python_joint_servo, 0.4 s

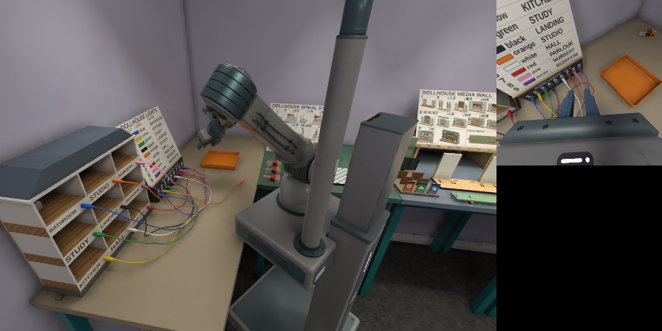R joints -88 49 -93 140 -70 -42 97, 510 97 1009, 69 6 -72, 8 -100 0, 19. Torso joints 516. Base. Camera -278 612 1426, 61 -62 -49, -71 -71 2
arm.servo_j([-1.539, 0.849, -1.626, 2.435, -1.224, -0.738, 1.699])
arm.gripper.move(0.019)
torso.move(0.516)
base.move(0.000, 0.000, 0.000)

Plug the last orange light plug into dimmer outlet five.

arm.servo_j([-1.600, 0.908, -1.510, 2.488, -1.214, -0.399, 2.126])
